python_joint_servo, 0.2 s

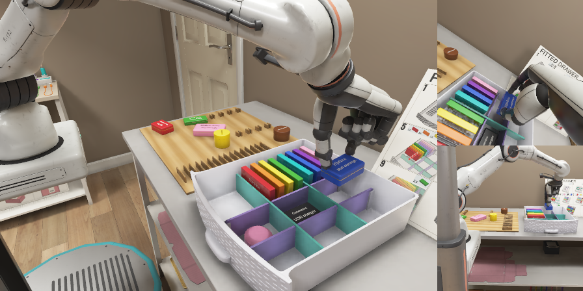R joints 52 50 59 27 65 -92, 642 -509 129, 9 7 -99, 100 3 9, 28, tips 21 34 177, 22 104 178, 9 63 90, -15 60 80, -31 60 72. Torso joints 482. Base. Camera 214 -832 406, 40 80 -45, 88 -47 -5
arm.servo_j([0.914, 0.872, 1.022, 0.466, 1.138, -1.599])
arm.gripper.move(0.028)
arm.move_thumb(0.021, 0.034, 0.177)
arm.move_index(0.022, 0.104, 0.178)
arm.move_middle(0.009, 0.063, 0.090)
arm.move_ring(-0.015, 0.060, 0.080)
arm.move_little(-0.031, 0.060, 0.072)
torso.move(0.482)
base.move(0.000, 0.000, 0.000)

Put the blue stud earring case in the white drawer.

arm.servo_j([0.913, 0.892, 1.069, 0.548, 1.035, -1.632])
arm.gripper.move(0.013)
arm.move_thumb(0.022, 0.051, 0.173)
arm.move_index(0.023, 0.087, 0.175)
arm.move_ring(-0.015, 0.061, 0.080)
